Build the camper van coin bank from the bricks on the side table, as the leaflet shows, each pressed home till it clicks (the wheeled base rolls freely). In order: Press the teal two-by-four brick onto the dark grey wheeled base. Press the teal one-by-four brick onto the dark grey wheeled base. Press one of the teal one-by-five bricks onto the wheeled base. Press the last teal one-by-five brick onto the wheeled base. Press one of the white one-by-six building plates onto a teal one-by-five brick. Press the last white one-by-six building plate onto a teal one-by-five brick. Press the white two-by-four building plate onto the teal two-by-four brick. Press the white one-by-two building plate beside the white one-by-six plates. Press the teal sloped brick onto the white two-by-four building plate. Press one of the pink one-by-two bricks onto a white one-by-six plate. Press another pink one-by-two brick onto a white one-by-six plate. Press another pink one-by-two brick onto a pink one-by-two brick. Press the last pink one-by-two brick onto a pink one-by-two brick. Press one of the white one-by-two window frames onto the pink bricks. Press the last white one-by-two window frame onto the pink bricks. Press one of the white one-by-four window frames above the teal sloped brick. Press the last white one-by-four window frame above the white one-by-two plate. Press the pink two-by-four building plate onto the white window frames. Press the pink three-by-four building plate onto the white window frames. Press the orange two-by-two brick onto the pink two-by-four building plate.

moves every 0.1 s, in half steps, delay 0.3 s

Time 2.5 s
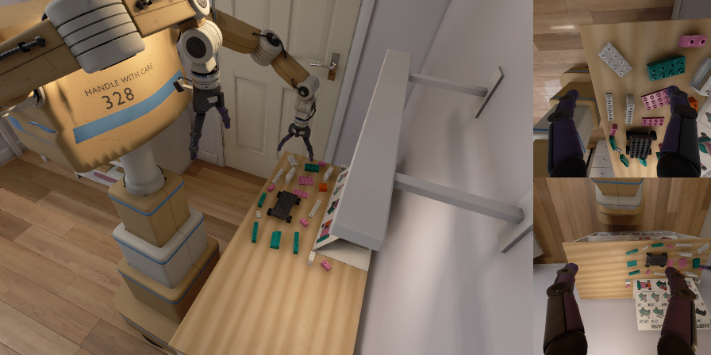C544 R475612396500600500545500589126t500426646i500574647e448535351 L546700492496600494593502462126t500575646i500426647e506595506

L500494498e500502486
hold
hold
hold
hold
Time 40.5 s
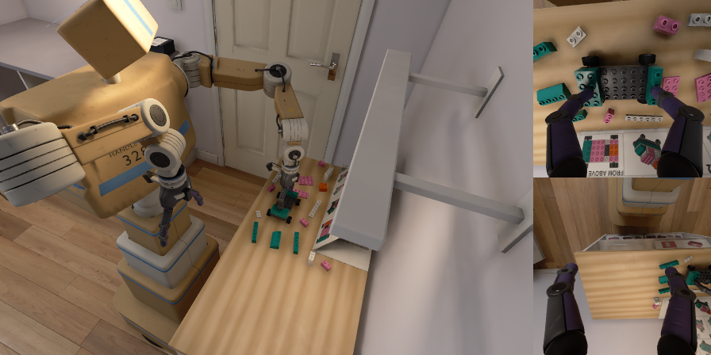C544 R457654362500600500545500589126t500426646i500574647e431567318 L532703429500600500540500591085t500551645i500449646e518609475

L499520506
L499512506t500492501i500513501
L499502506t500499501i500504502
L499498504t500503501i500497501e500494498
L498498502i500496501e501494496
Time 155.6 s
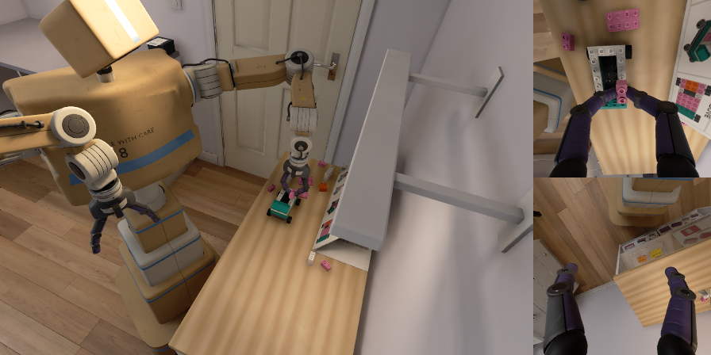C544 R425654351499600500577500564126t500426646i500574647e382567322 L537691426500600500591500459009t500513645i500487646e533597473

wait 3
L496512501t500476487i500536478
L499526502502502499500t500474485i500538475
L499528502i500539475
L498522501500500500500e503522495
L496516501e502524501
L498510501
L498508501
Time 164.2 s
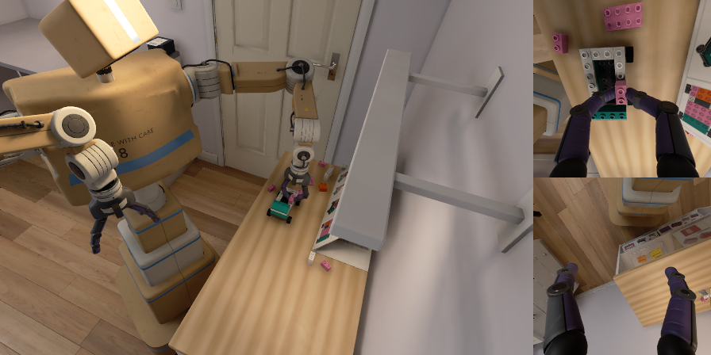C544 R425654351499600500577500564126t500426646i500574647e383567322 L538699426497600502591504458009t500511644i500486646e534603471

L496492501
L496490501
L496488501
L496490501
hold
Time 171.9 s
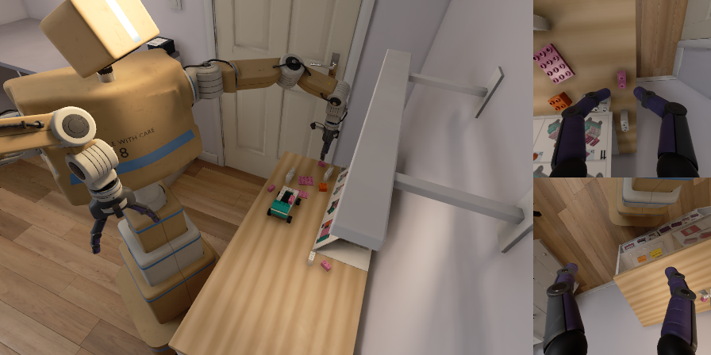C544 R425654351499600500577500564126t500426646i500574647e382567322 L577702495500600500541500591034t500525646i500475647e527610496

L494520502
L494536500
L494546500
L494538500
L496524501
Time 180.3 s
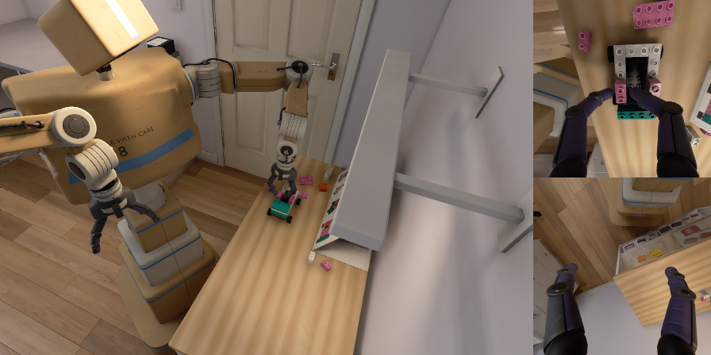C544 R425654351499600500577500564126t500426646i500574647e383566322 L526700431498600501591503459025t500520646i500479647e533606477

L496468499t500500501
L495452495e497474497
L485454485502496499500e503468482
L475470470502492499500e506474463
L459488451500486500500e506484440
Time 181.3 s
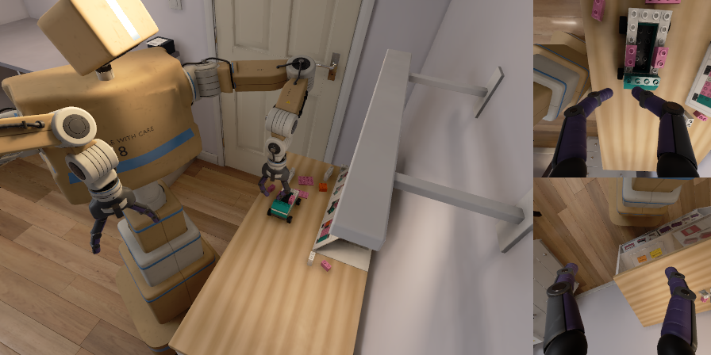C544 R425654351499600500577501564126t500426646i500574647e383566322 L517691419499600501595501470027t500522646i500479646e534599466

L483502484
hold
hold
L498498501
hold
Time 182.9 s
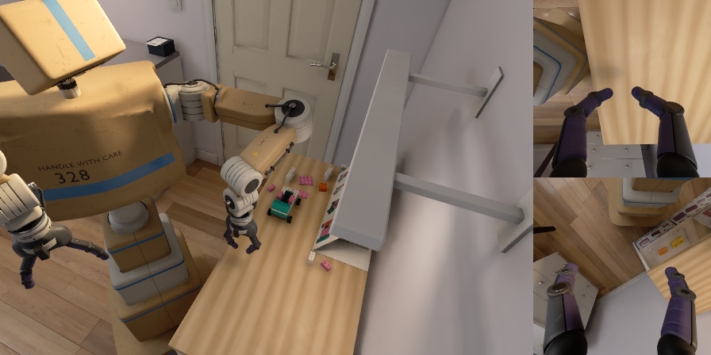C544 R400654325500600501588500547126t500426646i500574647e353566306 L494693366500600500593500463027t500522646i500479646e526600403

hold
hold
hold
hold
hold
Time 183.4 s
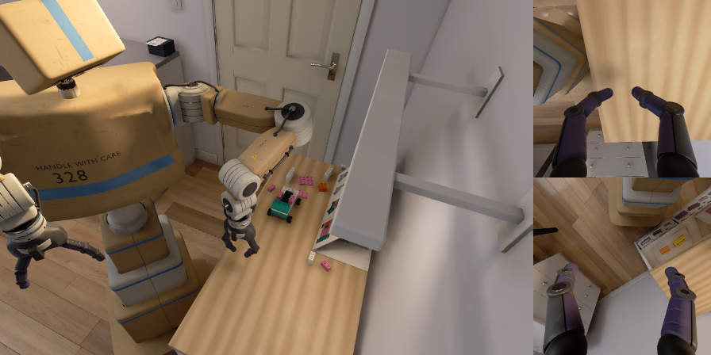C544 R399654325499600500589501546126t500426646i500574647e351566305 L493693364500600500592500462027t500522646i500479646e525600400

hold
hold
L504496512t500509500i500491500
L511496526500498500500t500511500i500489500
L526494549500492500500
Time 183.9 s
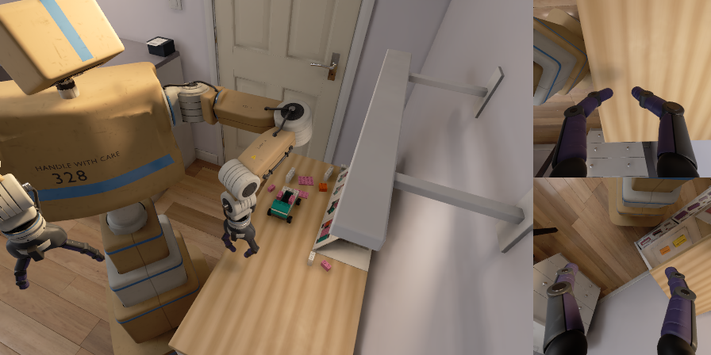C544 R399654325499600500589500546126t500426646i500574647e351566306 L493693365500600500592500462027t500522646i500479646e525600400

L539492570500486500500
L550492586500476500500
L557492594500468500500
L555490600502464499500
L550490603502460499500
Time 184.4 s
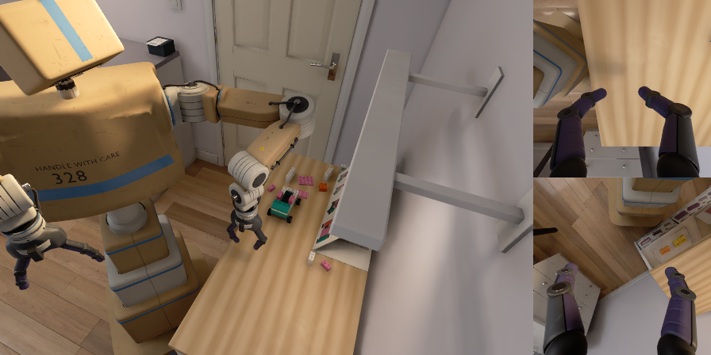C544 R399654325500600500589500546126t500426646i500574647e351566306 L499692374500600500594500467048t500533646i500469647e529601412

L545490605502460499500
L535492599502464499500
L519494574500472500500
L508496550502482499500e480508552
Re503498501 L506494533504490498500e487494527
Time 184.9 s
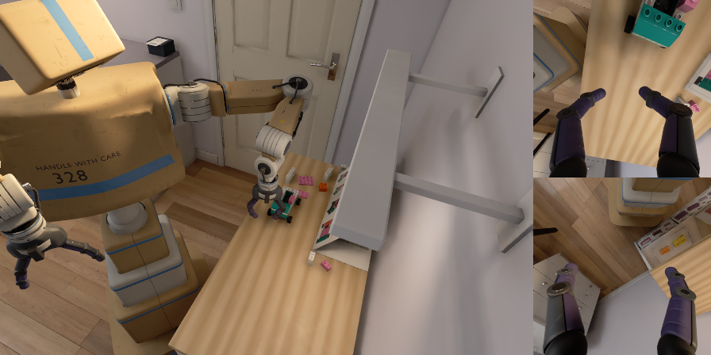C544 R399654325499600500589500546126t500426646i500574647e351566305 L513690400499600499600501500049t500533646i500468647e529605448

L504494529502490499500e488492529
L503496532502490499500e484496529
L503494530499490498500e486494530
Re503498501 L503496532500488500500e483490527
L503494553500482500500e465480546
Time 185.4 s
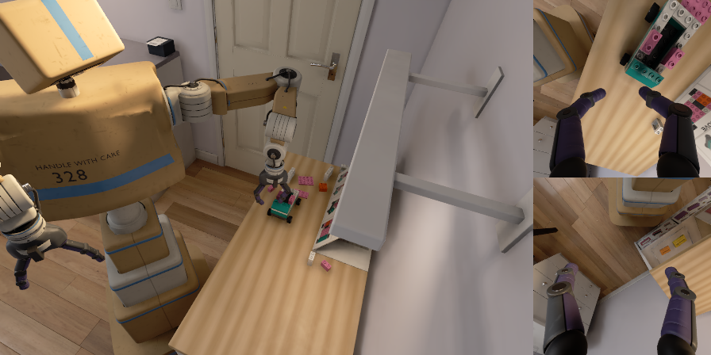C544 R399654325499600500589500546126t500426646i500574647e351566305 L517690414499600500599501517049t500533646i500468647e523607464

L505494586500470500500e442464574
L502492606500464500500e426444578
L502494610502462499500e423442568
L501504599502460499500
L500518581499460498500
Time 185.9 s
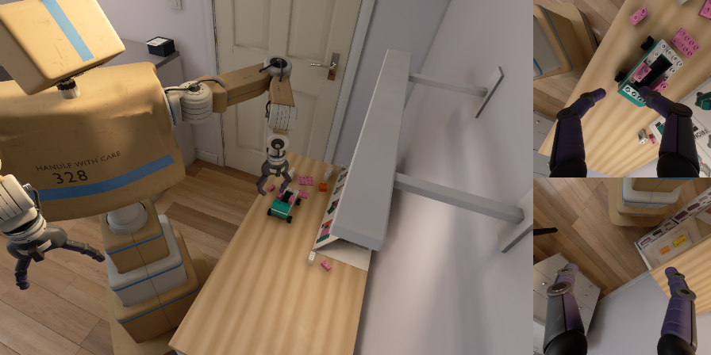C544 R399654325499600500589500546126t500426646i500574647e351566306 L519689428500600500595500533049t500533646i500468647e514602477

L501536558499464498500
L499552537500468500500
L498552522502474499500
L498538508502482499500
L496520502500490500500
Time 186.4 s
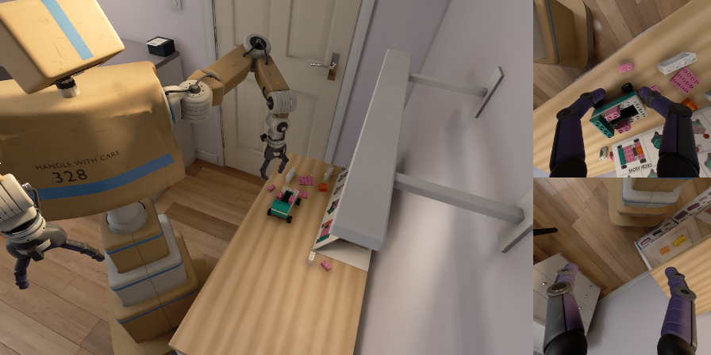C544 R399654325499600500589500546126t500426646i500574647e351566306 L520693451500600500578500563049t500533646i500468647e497594490

hold
L496498502
hold
L498498501
L498504501e499508503
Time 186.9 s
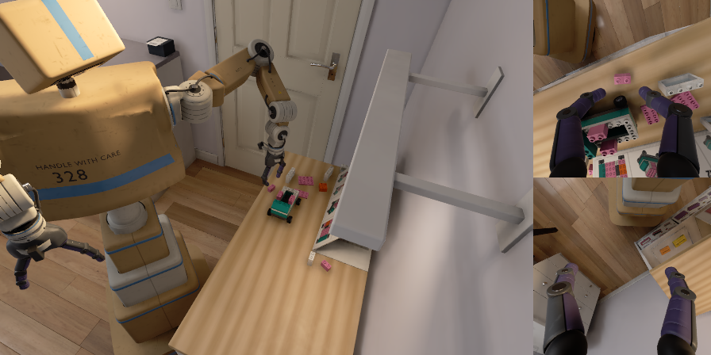C544 R399654325499600500589500546126t500426646i500574647e351566306 L520702453500600500568500574049t500533646i500468647e499597489

L496514502499498498500e499512503
L495530503499496498500e509516495
L496546505e514524492
L497546504500498500500
L496534502
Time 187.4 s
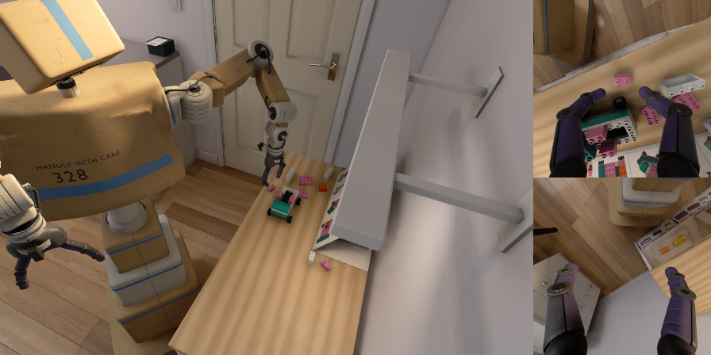C544 R399654325499600500589500546126t500426646i500574647e351566306 L520704454500600500567500574049t500533646i500468647e499598489

L496518500
hold
hold
Lt500498500i500501500
Lt500494500i500505500
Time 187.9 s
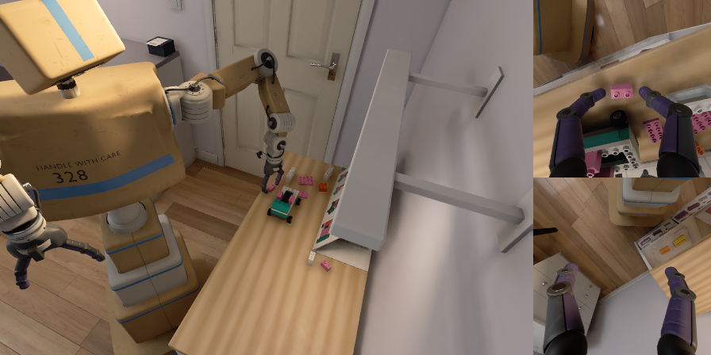C544 R399654325499600500589500546126t500426646i500574647e351566306 L519714454500600500566500575049t500533646i500468647e503603487

hold
Lt500494500i500505500
Lt500494500i500505500
Lt500494500i500505500
Lt500494500i500505500
Lt500494500i500505500
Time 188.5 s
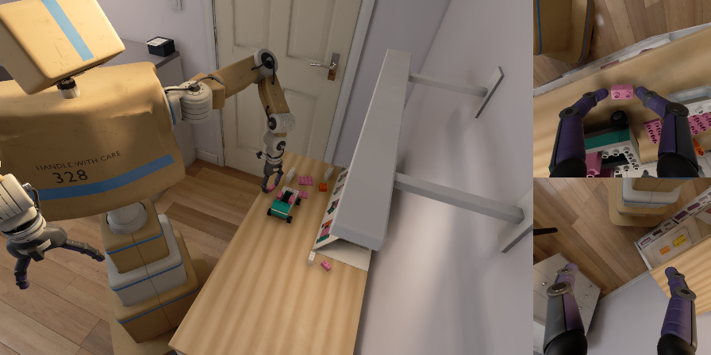C544 R399654325499600500589500546126t500426646i500574647e351566306 L519714454500600500566500575039t500527646i500472647e503603487

Lt500498499i500502499
Lt500489496i500516495
L498498501t500481491i500528488
Lt500476489i500535484
hold
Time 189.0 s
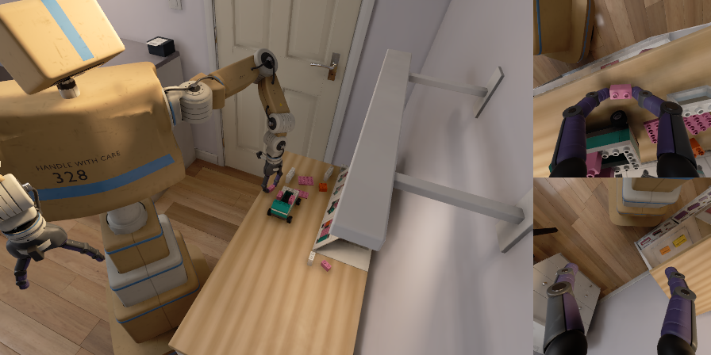C544 R399654325499600500589500546126t500426646i500574647e351566306 L519714454500600500566500575029t500521647i500476647e503603487

L498490501
L498478501i500534484
L497458499
L500436500500498500500
L510426493500494500500
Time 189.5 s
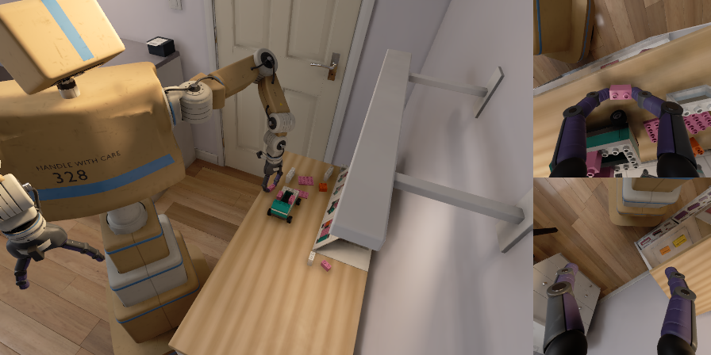C544 R399654325499600500589500546126t500426646i500574647e351566306 L519713454500600500566500575025t500519645i500477646e503603487

L521428484500490500500
L534444475500486500500e516494487
L545462465500480500500e533508476
L551474446500478500500e549516465
L545478426500478500500e561514449
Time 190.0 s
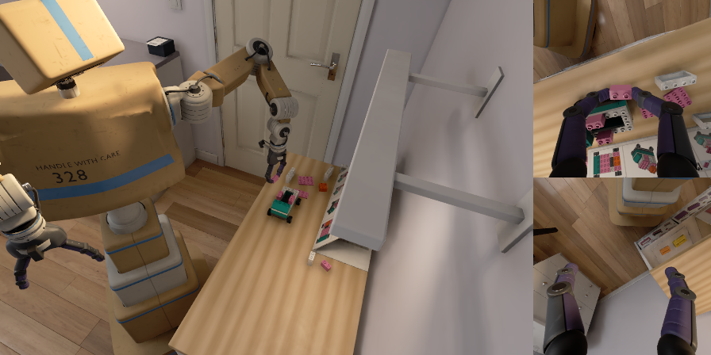C544 R399654325499600500589500546126t500426646i500574647e351566306 L523697452500600500562500578025t500519645i500478646e499596489

L536480415500480500500e565510438
L522486418502484499500e559508437
L515492435502488499500e545510449
L511500458499492498500e529508464
L506504481
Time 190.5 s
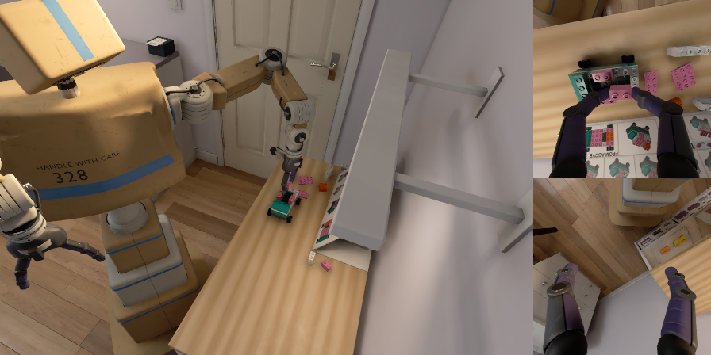C544 R399654325499600500589500546126t500426646i500574647e351566306 L534692435500600500546500589025t500519645i500478646e511599479

L501500493
hold
hold
hold
L496496502500498500500
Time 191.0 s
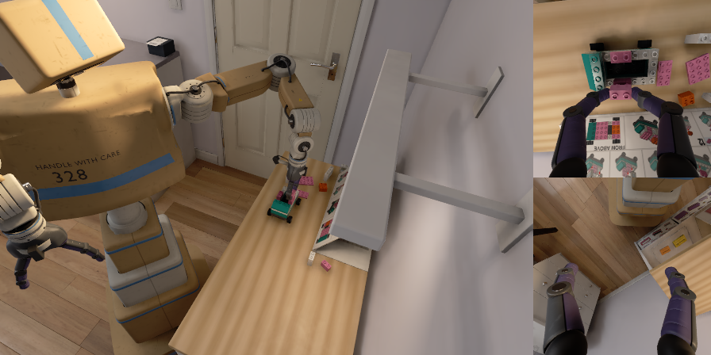C544 R399654325499600500589500546126t500426646i500574647e351566306 L537692426500600500542500591025t500519645i500478646e518600471

hold
L498496501500500500500
hold
hold
hold
L497500504498500501500t500475488i500538480
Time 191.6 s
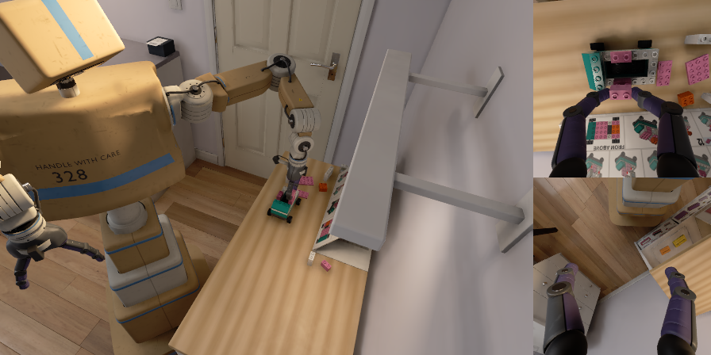C544 R399654325499600500589500546126t500426646i500574647e351566306 L537692426500600500541500591025t500519645i500478646e518600471

L500504504497500504500t500473486i500541477
L500506504497500504500t500472486i500542477
L499504503
L497504504
L496506502
L497508499
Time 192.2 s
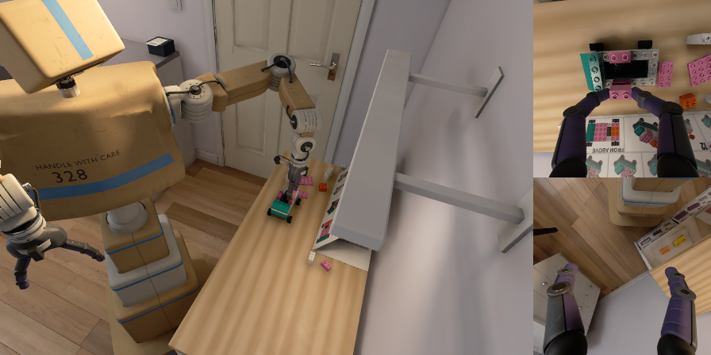C544 R399654325499600500589500546126t500426646i500574647e351566306 L537693427498600499542502591025t500519645i500478646e518600471

L497510499
L498516501
L499518503
hold
L501514502
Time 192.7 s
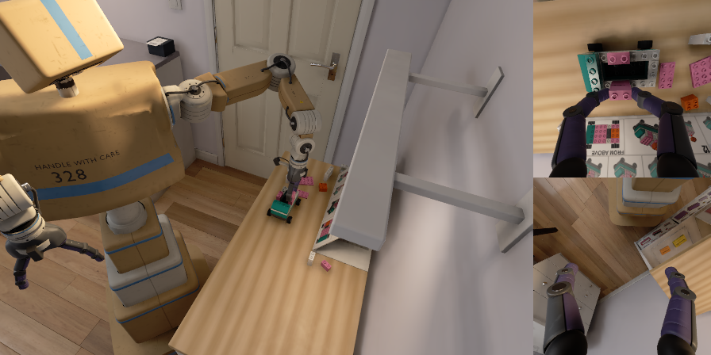C544 R399654325500600500589500546126t500426646i500574647e351566306 L537695427499600498542502591025t500518645i500477646e518600471

hold
L496502502
L496496502
L496492502500500500500
L496490502
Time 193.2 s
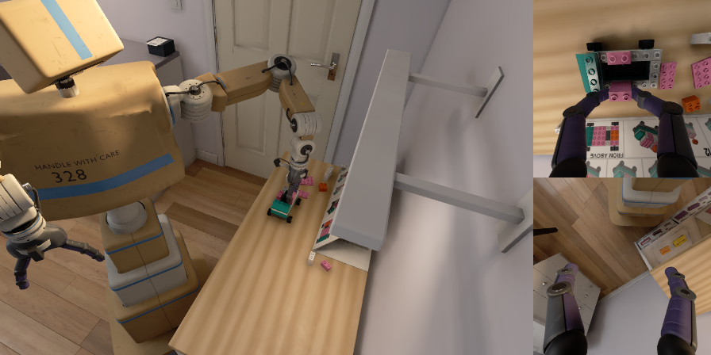C544 R399654325499600500589500546126t500426646i500574647e352566306 L537696427498600498541502591024t500518645i500478645e518601470

L496492500
hold
hold
hold
hold
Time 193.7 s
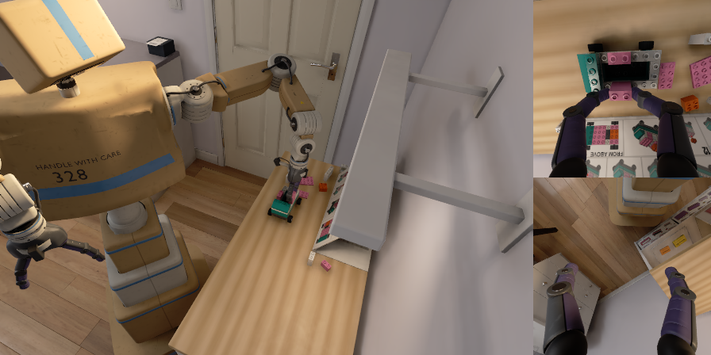C544 R399654325499600500589500546126t500426646i500574647e351566306 L537696427498600498541502591025t500519645i500478646e518600471

Lt500478490i500532485
Lt500492498i500512497
Lt500501500i500499500
Lt500503500i500497500
Lt500505500i500496500
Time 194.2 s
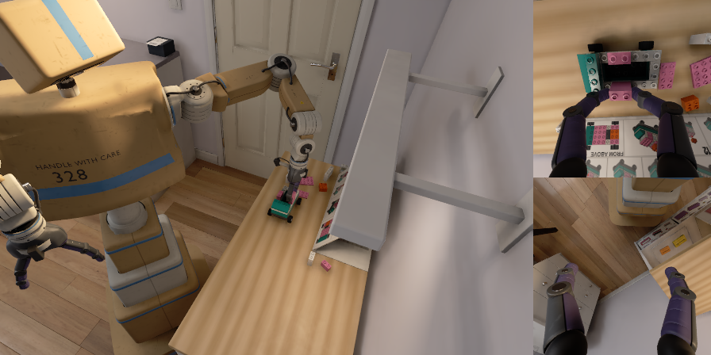C544 R399654325499600500589500546126t500426646i500574647e351566306 L537696427498600498541502591025t500519645i500478646e518600471

Lt500509500i500494500
Lt500508500
Lt500505500i500498500
hold
Le502492495
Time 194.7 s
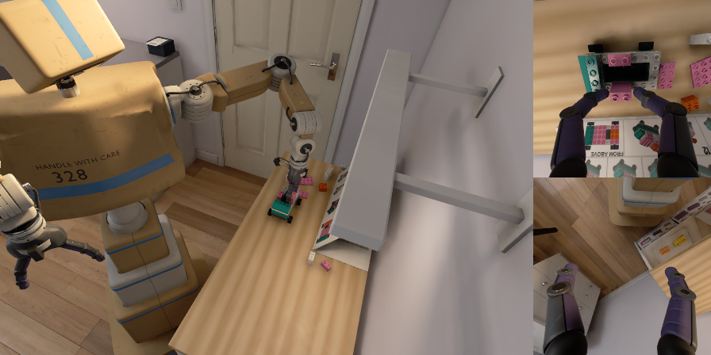C544 R399654325499600500589500546126t500426646i500574647e351566306 L537696427498600498541502591039t500527646i500472646e518600471

Le504482491
Le505478488
Le505476488
Le504476486
Le504476486
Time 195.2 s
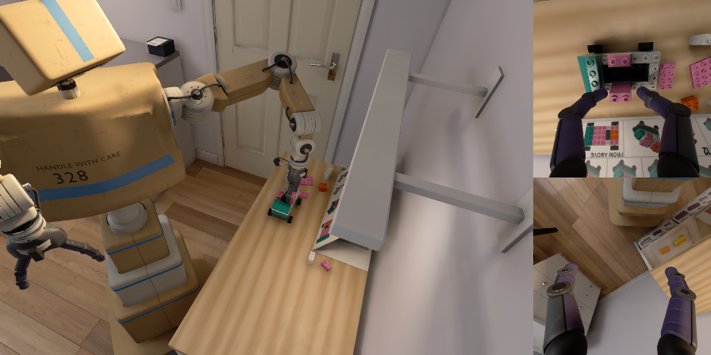C544 R399653325500600500589500546126t500426646i500574647e351566306 L537695427498600498541502591043t500530646i500471646e518599470

Le504476486
Le505474484
Le505470479
L498496501e506472477
Le505472475
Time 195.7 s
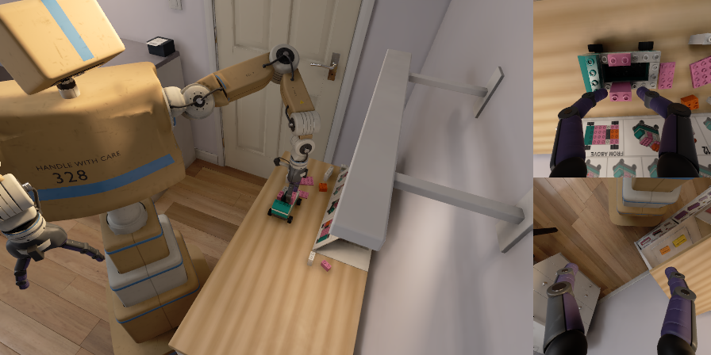C544 R399654325499600500589500546126t500426646i500574647e351566306 L537696427498600498541502591043t500530646i500471646e519592467

L498494501e504470473
L496486502e500470479
L497474499e494470489
L498462496e490470494
L502456490
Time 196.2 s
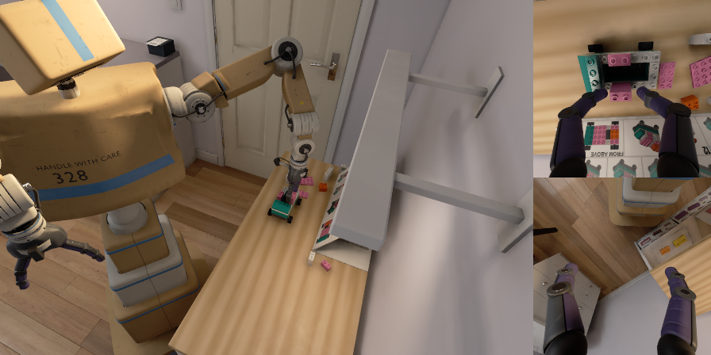C544 R399654325499600500589501546126t500426646i500574647e351566306 L537695427498600499541502591043t500530646i500471646e520584461

L509466470
L517486450502500499500
L524500435
L525502432503500496500
L517502448
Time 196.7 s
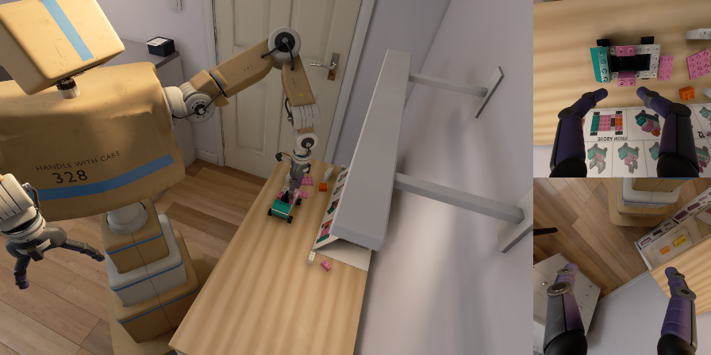C544 R399654325500600500589500546126t500426646i500574647e351566306 L539687422499600498542502591043t500530646i500471646e519577458

L507500467
L501498486
hold
hold
L498496501500500500500
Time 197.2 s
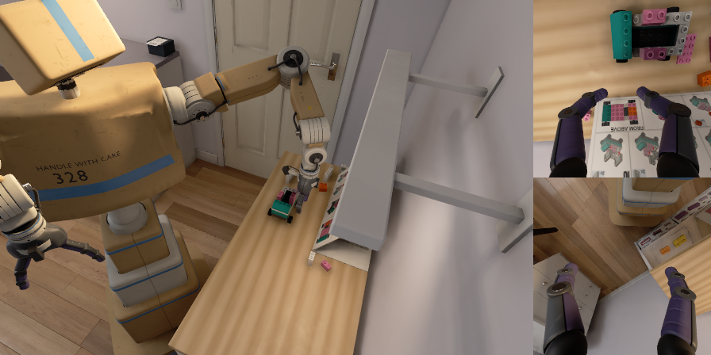C544 R399654325499600500589500546126t500426646i500574647e351566306 L544688409500600500541500591043t500530646i500471646e525587451

hold
hold
hold
hold
hold
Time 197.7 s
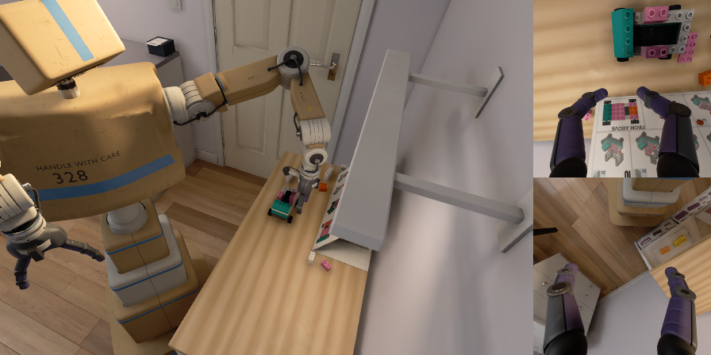C544 R399654325499600500589500546126t500426646i500574647e351566306 L544688409500600500541500591043t500530646i500471646e526587450

L496496505
hold
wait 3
B501498499
hold
hold
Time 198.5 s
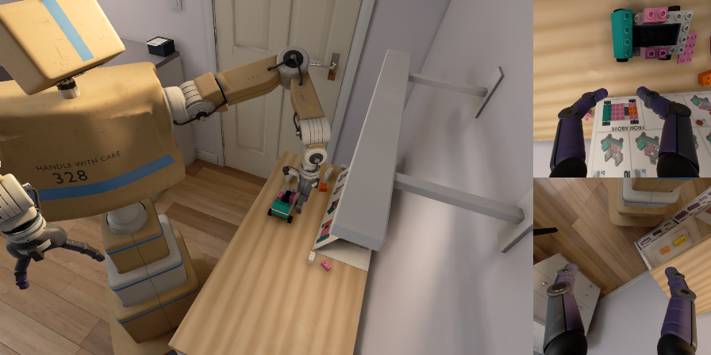C544 R399654325499600500589500546126t500426646i500574647e351566306 L544688409500600500541500591043t500530646i500471646e526587450

hold
hold
L499502494t500496500i500504500
L499510480
L502522465t500496500i500504500
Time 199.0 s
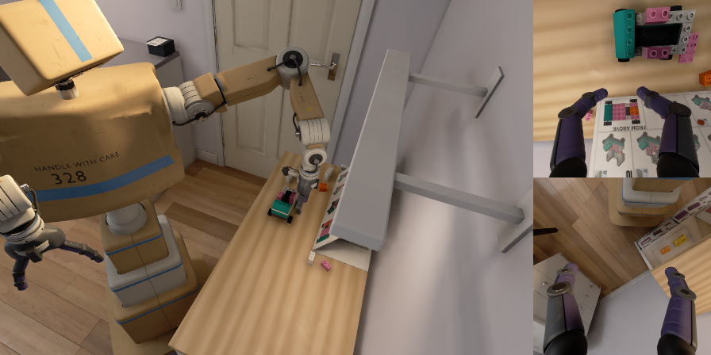C544 R398654325499600500589500546126t500426646i500574647e351566305 L544688409500600500542500591043t500530646i500471646e525587450

L503530455t500494499i500510498
L501528463t500500501i500501500
L498518476t500493498i500510497
L498506488t500502501i500497501
L498500496497500499500
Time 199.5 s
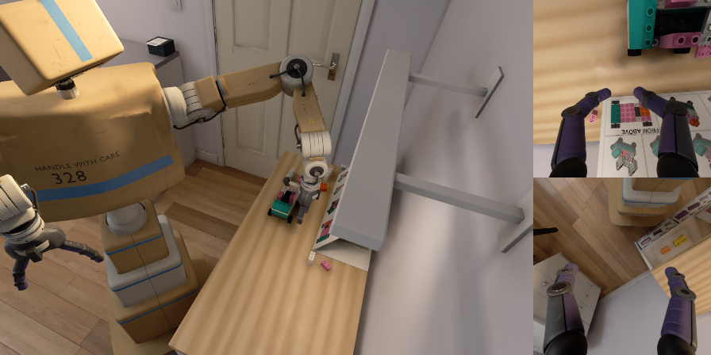C544 R399654325499600500589500546126t500426646i500574647e351566305 L545694401500600501542499591029t500524645i500478646e528589441

hold
hold
L496496502
B498501498
B497503497
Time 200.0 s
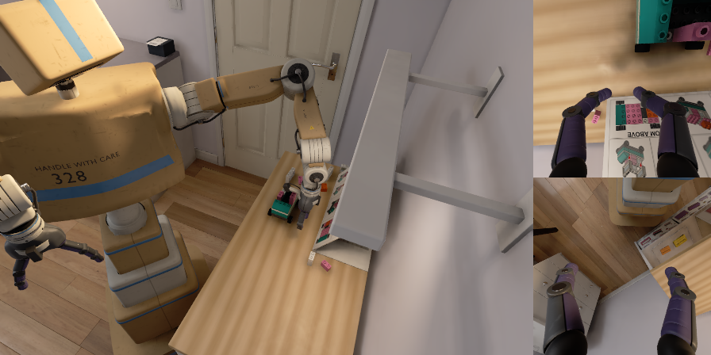C544 R398654325499600500589500546126t500426646i500574647e351566305 L545697398500600500542500591032t500525646i500476646e529589437

hold
hold
hold
hold
hold
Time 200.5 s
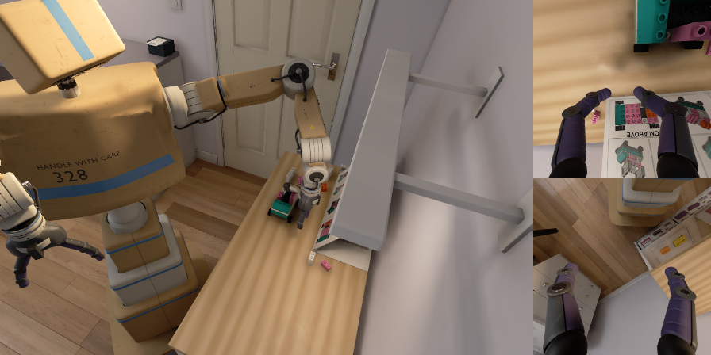C544 R399654326499600500589501546126t500426646i500574647e351566307 L545697399500600500542500591032t500525646i500476646e529589437

hold
hold
hold
hold
hold
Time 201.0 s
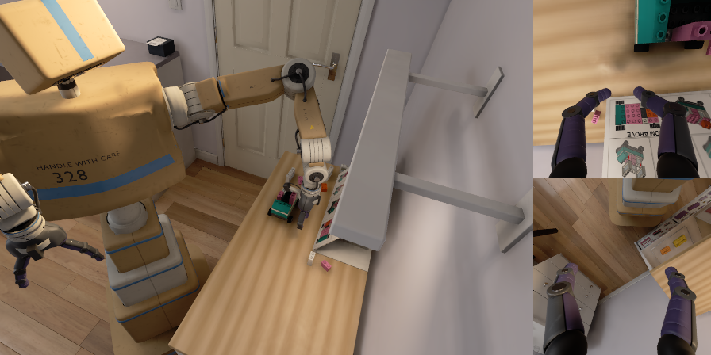C544 R398654326499600500589500546126t500426646i500574647e350566307 L545697399500600500542500591032t500525646i500476646e529589437

hold
hold
hold
B502500502
B503500503
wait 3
L496494502
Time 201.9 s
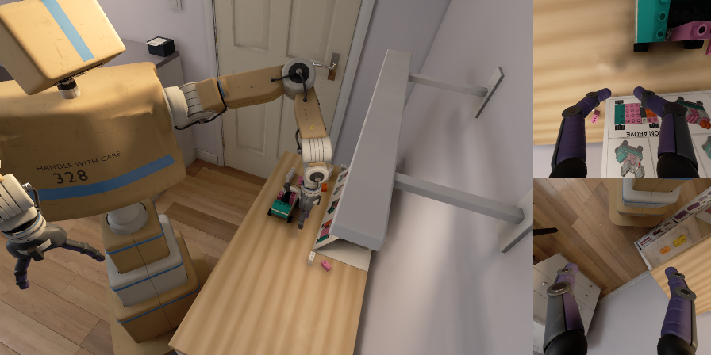C544 R399654325499600500589500546126t500426646i500574647e351566306 L546697399500600500542500591033t500525646i500476646e529589437

hold
hold
hold
hold
R496492502e503504494 L496490502
R496480502e505504488 L496478502e500482496
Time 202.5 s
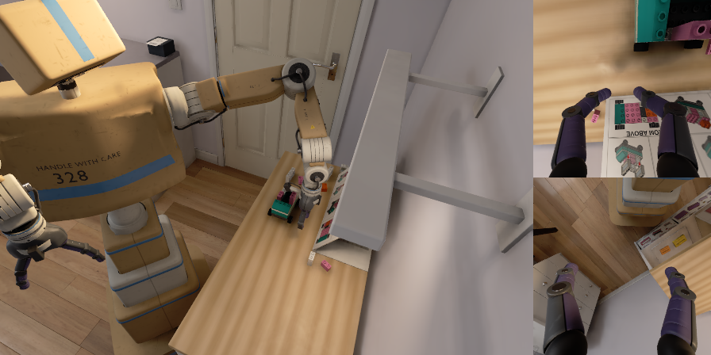C544 R399654325499600500589500546126t500426646i500574647e351566306 L546696399500600500542500591033t500525646i500476646e529589437

R498466501e506496486 L498464501e500468496
R498454501e507486487 L498452501e498458496
R496444502e506478490 L498442501e499452498
R496446502e507474492 L496444502e498452496
R496452502e506472494 L496450502e500454496
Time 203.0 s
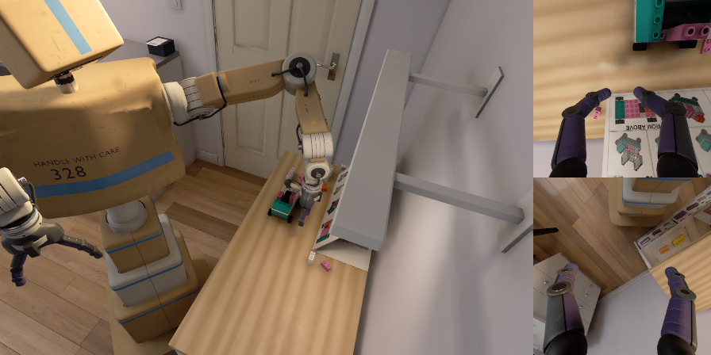C544 R399649325500600500589500546126t500426646i500574647e352566304 L546691399500600500542500591033t500525646i500476646e529586437

R498458501e507472496 L496456502e499456494
R498456501e505470497 L496454502e499458494
R496462502e505470497 L496460502e501462493
R496458502e504464498 L496456502e502458495
R496456500e503458501 L496454502e502456495
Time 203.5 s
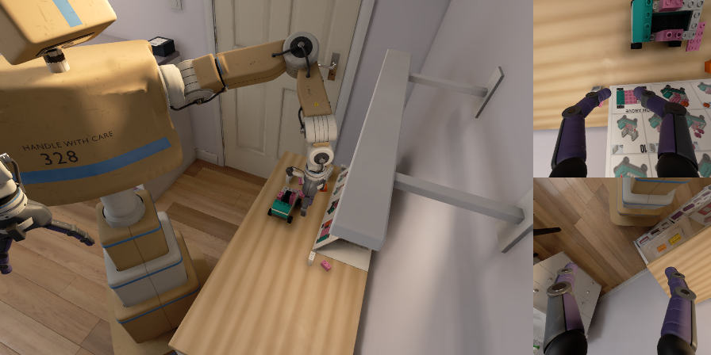C544 R399636325500600500589500546126t500426646i500574647e352559302 L546678399500600500542500591033t500525646i500476646e529573438

R496454502e503456501 L498452501e500456496
R496462502e504462498 L498460501e502460492
R496476502e505474497 L496474502e503470489
hold
hold
